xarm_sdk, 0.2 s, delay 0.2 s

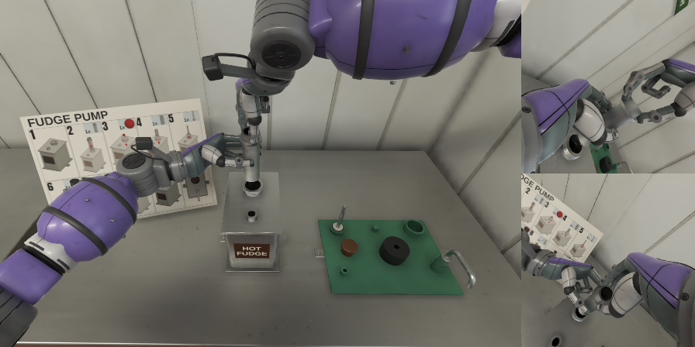R 514 -31 1151, -1 0 -100, 99 16 -1, 26, tips 17 26 124, 24 67 125, 6 67 125, -10 43 56. L 516 -30 1093, -40 -92 0, -92 40 0, 26, tips 15 -25 124, 24 -66 125, 7 -66 125, -10 -41 58. Base. Head -6 43. Camera 114 -8 1416, 73 -7 -68, -10 -100 0
right.set_servo_cartesian([513.9, -31.3, 1151.0, -179.6, -0.1, 99.5])
right.set_gripper_position(231)
right.move_thumb(17.1, 26.0, 124.4)
right.move_index(24.3, 67.3, 125.5)
right.move_middle(6.4, 66.8, 124.6)
right.move_ring(-10.0, 42.7, 55.8)
left.set_servo_cartesian([515.8, -30.2, 1092.5, 126.5, -89.9, -59.9])
left.set_gripper_position(232)
left.move_thumb(15.1, -24.7, 124.1)
left.move_index(24.3, -65.9, 124.9)
left.move_middle(6.8, -66.0, 124.8)
left.move_ring(-10.1, -41.2, 58.1)
base.move(0.0, 0.0, 0.0)
head.move(-5.7, 43.0)

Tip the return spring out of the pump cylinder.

right.set_servo_cartesian([514.0, -31.3, 1151.9, -179.7, -0.2, 100.8])
right.set_gripper_position(275)
right.move_thumb(17.6, 22.9, 124.6)
right.move_index(24.4, 70.8, 125.6)
right.move_middle(6.3, 70.0, 124.7)
right.move_ring(-9.9, 42.3, 56.0)
left.set_servo_cartesian([515.7, -29.9, 1092.9, 213.4, -90.0, -146.9])
left.set_gripper_position(83)
left.move_thumb(17.4, -49.2, 116.7)
left.move_index(22.5, -53.3, 121.0)
left.move_middle(6.0, -53.4, 119.9)
left.move_ring(-10.1, -42.1, 56.2)
base.move(-0.3, -0.2, 0.0)
head.move(-5.7, 43.1)
